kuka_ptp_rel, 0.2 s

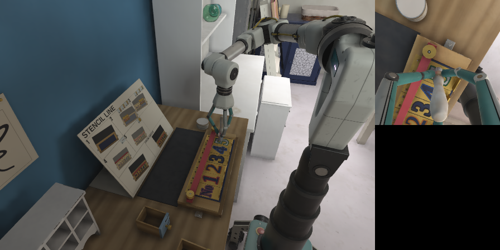R joints 76 54 -94 121 -106 81 69, 362 -157 67, 0 0 -100, -100 0 0, 16, tips 0 -12 198, 12 8 199, -13 9 199. Torso joints 410. Base. Camera 176 634 716, 32 -73 -60, -92 -39 -2

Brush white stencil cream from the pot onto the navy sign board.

PTP_REL {A1 -0.24, A2 -1.90, A3 0.25, A4 0.06, A5 -0.27, A6 0.64, A7 1.89}
GRIP(0.9)
